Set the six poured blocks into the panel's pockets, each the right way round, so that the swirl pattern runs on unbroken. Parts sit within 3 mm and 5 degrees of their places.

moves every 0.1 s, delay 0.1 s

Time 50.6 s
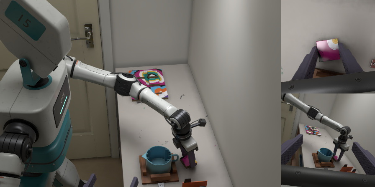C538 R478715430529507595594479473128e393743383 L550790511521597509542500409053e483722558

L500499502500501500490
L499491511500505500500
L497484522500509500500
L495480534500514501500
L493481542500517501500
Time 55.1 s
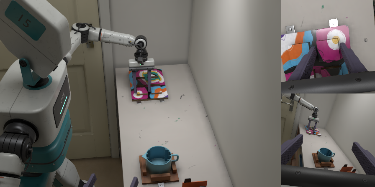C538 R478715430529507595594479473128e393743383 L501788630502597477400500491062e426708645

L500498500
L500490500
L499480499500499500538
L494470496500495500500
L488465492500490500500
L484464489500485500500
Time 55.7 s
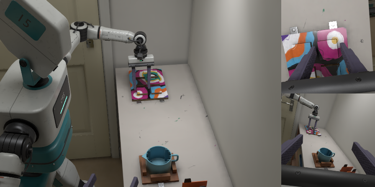C538 R478715430529507595594479473128e393743383 L500780629503597477401500488062e424706646

L481468487500482500500
L480473487500481500500
L480476486499480501500
L480478486499480501500e475489499
L481480487499482500500e476492498
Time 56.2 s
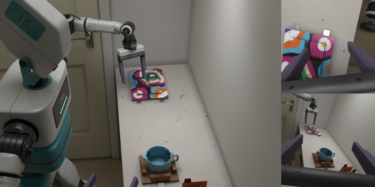C538 R478715430529507595594479473128e393743383 L490763622510597480410501456100e409697647

L484483489500485500500
L488487492500489501500
L494493496
L499498499499499500500
hold
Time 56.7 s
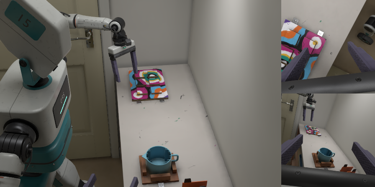C538 R478715430529507595594479473128e393743383 L483755617515597483423501436100e400693646

hold
hold
hold
hold
hold
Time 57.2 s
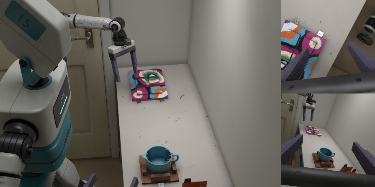C538 R478715430529507595594479473128e393743383 L483755617515597482423500436100e400693646

hold
hold
hold
hold
hold
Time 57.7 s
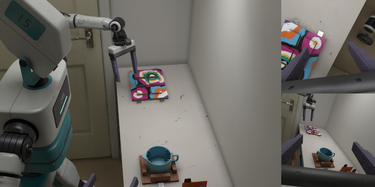C538 R478715430529507595594479473128e393743383 L483755617515597482423500436100e400693646

done
